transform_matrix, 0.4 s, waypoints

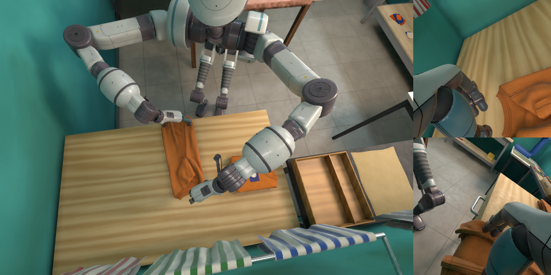R 560 -115 804, -1 0 -100, -40 92 0, 119, tips 22 -12 152, 30 127 155, 6 129 154. L 903 128 902, 0 0 -100, -69 72 0, 27, tips 21 -34 153, 30 -81 154, 6 -82 155. Base. Camera 952 137 1814, -33 -5 -94, -25 97 3
right matrix: -0.916 -0.402 -0.007 0.560 -0.402 0.916 -0.002 -0.115 0.008 0.001 -1.000 0.804; gripper: 0.119; thumb: 0.022 -0.012 0.152; index: 0.030 0.127 0.155; middle: 0.006 0.129 0.154
left matrix: -0.722 -0.692 0.002 0.903 -0.692 0.722 0.002 0.128 -0.003 0.000 -1.000 0.902; gripper: 0.027; thumb: 0.021 -0.034 0.153; index: 0.030 -0.081 0.154; middle: 0.006 -0.082 0.155
base: 0.000 0.000 0.000

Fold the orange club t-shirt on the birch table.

right matrix: -0.927 -0.375 -0.009 0.560 -0.375 0.927 -0.009 -0.116 0.012 -0.005 -1.000 0.838; gripper: 0.096; thumb: 0.021 0.004 0.153; index: 0.030 0.118 0.155; middle: 0.006 0.118 0.154
left matrix: -0.722 -0.692 0.002 0.903 -0.692 0.722 0.002 0.127 -0.003 0.000 -1.000 0.901
